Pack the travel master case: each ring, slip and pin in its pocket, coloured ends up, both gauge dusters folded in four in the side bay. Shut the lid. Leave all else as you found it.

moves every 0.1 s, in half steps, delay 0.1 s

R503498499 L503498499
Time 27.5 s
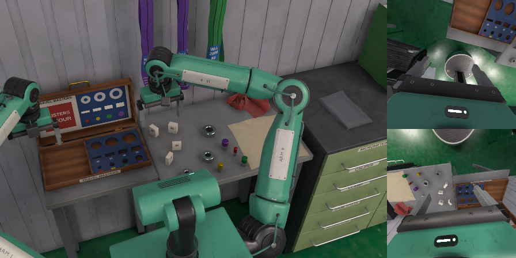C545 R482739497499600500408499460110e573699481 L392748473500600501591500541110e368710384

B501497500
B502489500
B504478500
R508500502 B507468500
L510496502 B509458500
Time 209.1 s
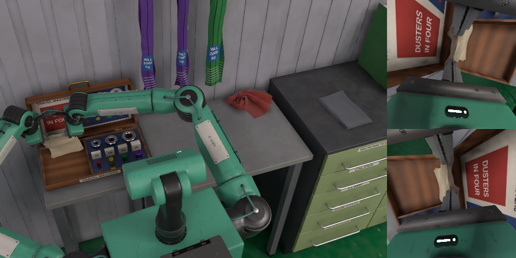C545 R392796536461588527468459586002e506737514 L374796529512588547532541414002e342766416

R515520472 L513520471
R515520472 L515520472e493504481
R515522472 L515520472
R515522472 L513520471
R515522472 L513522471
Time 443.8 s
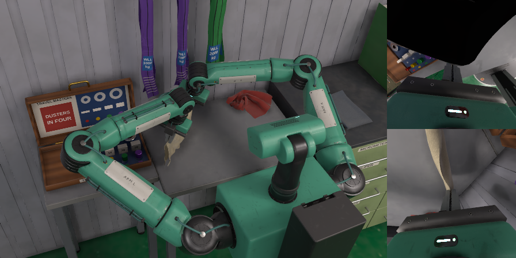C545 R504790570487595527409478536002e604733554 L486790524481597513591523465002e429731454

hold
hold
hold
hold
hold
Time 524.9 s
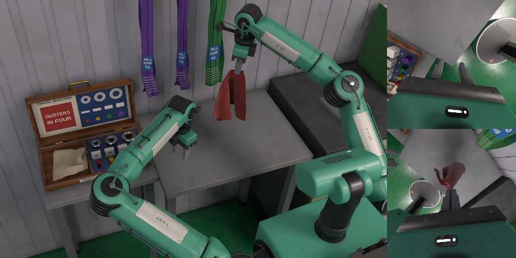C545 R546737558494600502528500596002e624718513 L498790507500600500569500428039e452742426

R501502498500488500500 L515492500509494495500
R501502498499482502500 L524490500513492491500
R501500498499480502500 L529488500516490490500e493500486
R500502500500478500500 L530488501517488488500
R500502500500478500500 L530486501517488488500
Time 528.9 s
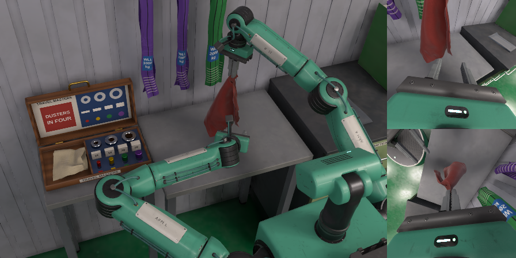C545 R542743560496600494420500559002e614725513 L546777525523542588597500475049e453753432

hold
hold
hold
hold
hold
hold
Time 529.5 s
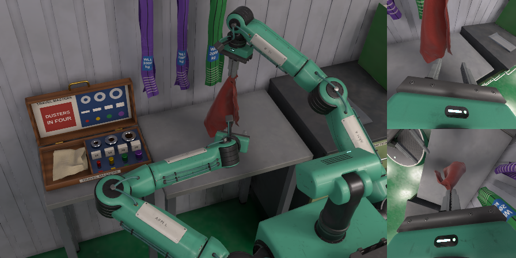C545 R542743560496600494420500559002e614725513 L546777525523542588597500475049e453753432

hold
hold
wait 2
L502500501500498500500
L503500503502496501497
L507500510502494501500e509496515
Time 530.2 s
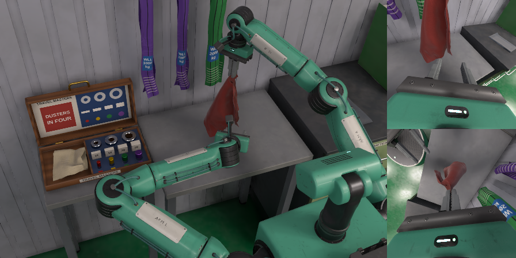C545 R542743560496600494420500559002e614725513 L546777525522542588597500476049e453753433

L507502514502492501500
L507502519503488499500
L506504520503486499497
L508504521504488500500
L506504520504488502500
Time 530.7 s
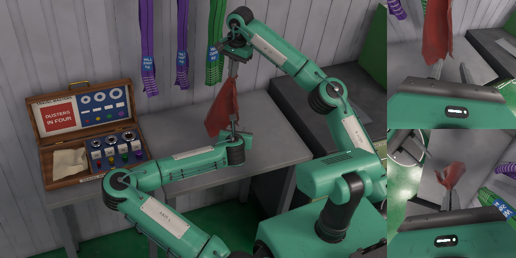C545 R542743560496600494420500559002e614725513 L547778530513540591599500485043e457753439

L507502519502488501500
L507502519503488499495
L506506525503488499500
L504510530502490501500
L503510532502494501500
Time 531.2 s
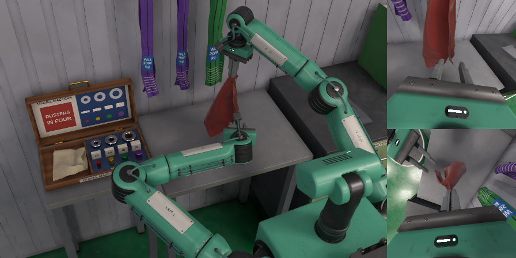C545 R542743560496600494420500559002e614725513 L548780537503538592600500496038e462755447

L504510530502496501496e514504517
L502510529
L503508526
L501508518
L502504510500498500500
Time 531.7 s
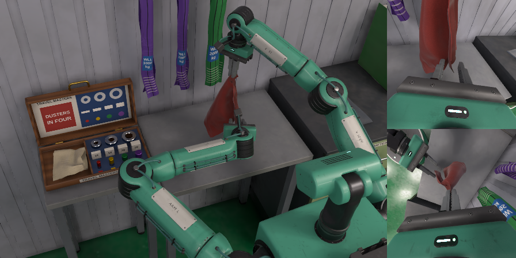C545 R542743560496600494420500559002e614725513 L549783545501537593600500499034e466757452

hold
L503498499500500500500
hold
L501498498500500500465
hold
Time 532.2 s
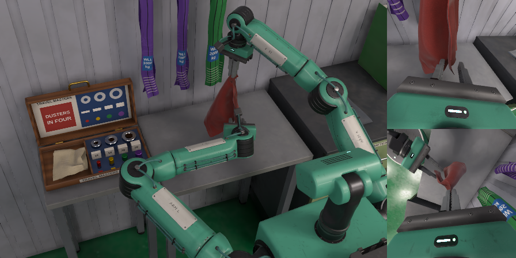C545 R542743560496600494420500559002e614725513 L548783546500538593600500500034e467758452

hold
hold
hold
hold
hold
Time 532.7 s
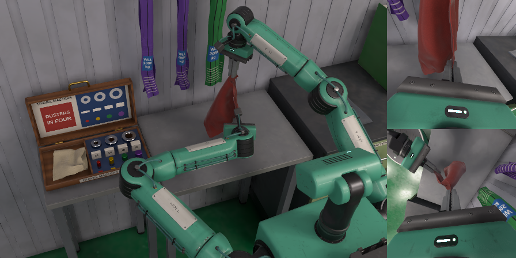C545 R542743560496600494420500559002e614725513 L548783546500538593600500500002e467758452

hold
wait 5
R503500497502496501500 L503496497498500499500
R503500497502494501500 L505494494496498500500
R505500498500492500500 L507488485491498500500
R505502498500488500500 L509484480486496498500
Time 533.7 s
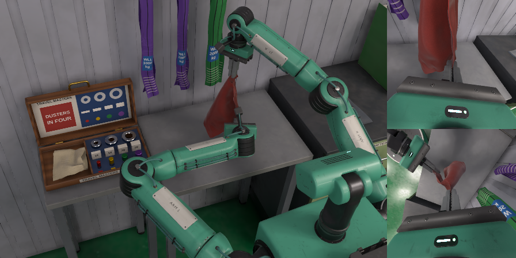C545 R542743561496600495418500557002e614725514 L549783545500540592600500500002e467757453

R504504495503484499500 L511480476483494499500
R504504495503482499500 L514478475480494500500
R505504498503482499500 L512478475480494500500
R503504497503484499500 L512478475481494498500e516464503
R503504497503484499500 L512478475481494498500
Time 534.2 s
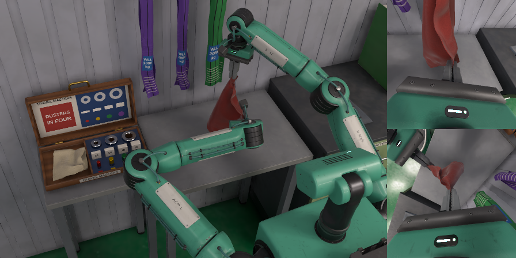C545 R543744561498600496410500544002e615726514 L552778539496555584600499505002e470749454

R505504498503482499500 L512478475481494498500
R505504498503482499500 L512478475480494500500
R503504497503482499500 L512478475482494501500
R505504498502482501500e502496501 L512478475483492499500
R505504498502482501500 L513478473481492498500
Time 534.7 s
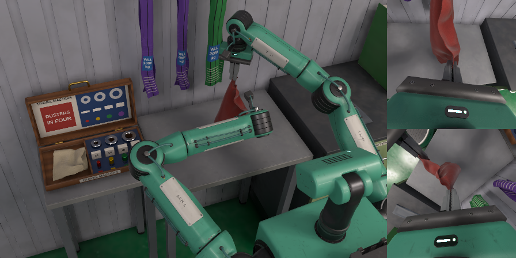C545 R543746561499600498404500529002e617726515 L555773533492568573599499511002e475741454

R505504498503484499500 L514478475481494498500
R503506497503484499500 L513478477481494498500
R503508499501482498500 L510480478481494498500
R505508498501482498500 L509482480481494498500
R505510498502482501500 L509484485482492496500
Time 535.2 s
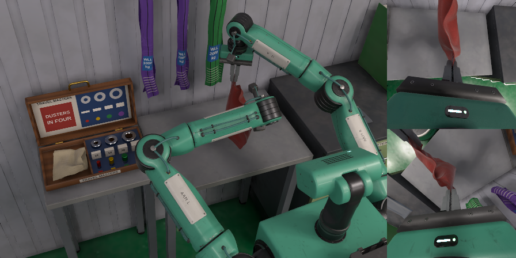C545 R544748561500600499401500513002e619725516 L558767527490580559599499517002e479735456

R505512498502482501500 L508486488482492496500
R505514498502484501500 L508486488482494496500
R503514497500484500500 L508486488482494496500
R505514498500482500500 L508486488483494494500
R505514498502482501500 L508486488483494494500
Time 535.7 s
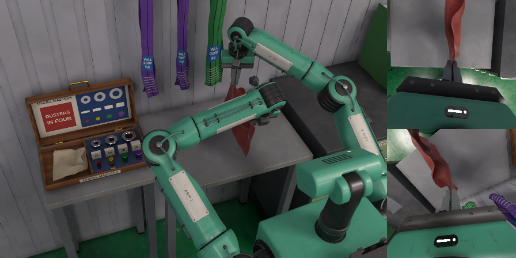C545 R545752561500600501400500497002e622727518 L560764524491590544597499523002e484733458

R504514500502482501500 L508484488482492496500
R504514500500482500500 L509484486482492496500
R505514498500482500500 L509486486482494496500e516492508
R505514498502482501500 L506486487482494496500e515494507
R505512498502482501500 L509484486483494494500e516494508
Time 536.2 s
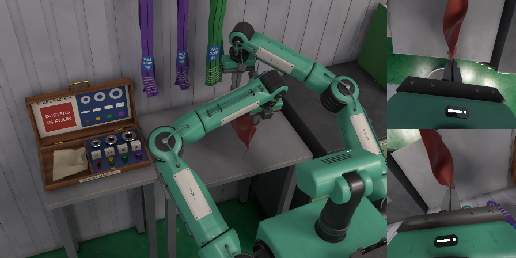C545 R546756562499600502402499480002e626729520 L562760521493596527596499529002e488731460

R505514498502484501500 L509484486483494494500e517486501
R503512499502484501500 L508486488482494496500e518480499
R503510497500486500500 L507486490484494497500e516482499
R503506497501490498500 L504490491490496498500
R503506499501494498500 L503494493495496497500
